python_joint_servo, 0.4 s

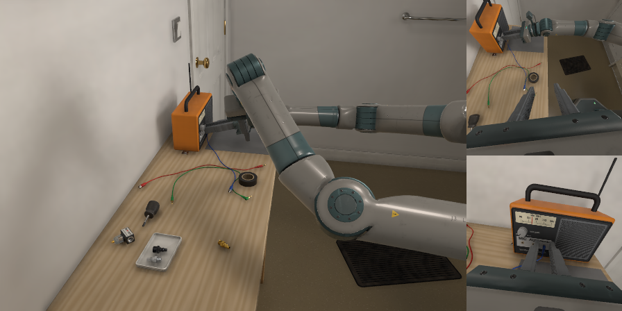R joints 55 53 -50 67 -135 20 23, 898 -572 921, 95 -3 -30, -3 -100 0, 26. L joints 86 -5 -46 58 84 -97 159, 680 -186 1101, -9 -58 -81, -98 -10 18, 51. Torso joints 637. Base. Camera 622 743 1559, 12 -86 -49, -99 -14 1
right.servo_j([0.953, 0.925, -0.865, 1.162, -2.360, 0.344, 0.406])
right.gripper.move(0.026)
left.servo_j([1.496, -0.095, -0.798, 1.007, 1.463, -1.685, 2.782])
left.gripper.move(0.051)
torso.move(0.637)
base.move(0.000, 0.000, 0.000)

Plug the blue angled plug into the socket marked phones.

right.servo_j([0.921, 0.945, -0.837, 1.209, -2.389, 0.361, 0.436])
left.servo_j([1.496, -0.096, -0.799, 1.004, 1.462, -1.685, 2.780])
